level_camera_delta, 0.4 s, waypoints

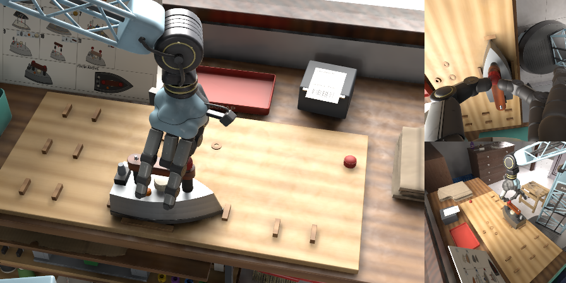R -67 922 878, -1 100 -1, -44 -1 -90, 10, tips 0 -19 157, 30 117 163, 0 14 159, -30 114 165. Base. Camera 1088, -1 71 71, 100 2 0

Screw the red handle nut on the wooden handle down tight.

R502499499500411500505t500499501i500509492m500503501r500510492 B500500500
